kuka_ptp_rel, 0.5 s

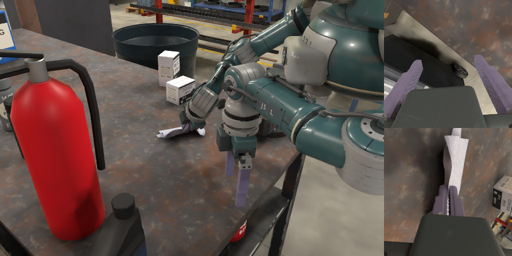R joints 52 24 -80 79 26 -105 41, 377 -252 915, 16 -63 -76, 19 -74 65, 2. L joints 71 39 -78 110 76 -94 69, 317 135 1011, 0 0 -100, 0 -100 0, 80. Torso joints 668. Camera 467 591 1440, -11 -84 -53, -99 13 1

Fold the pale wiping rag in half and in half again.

R: PTP_REL {A1 -2.05, A2 -14.45, A3 -6.61, A4 -17.36, A5 -7.46, A6 -2.58, A7 3.98}
R: GRIP(0.0)
L: PTP_REL {A1 0.00, A2 -0.13, A3 0.00, A4 -0.10, A5 -0.02, A6 0.03, A7 0.02}
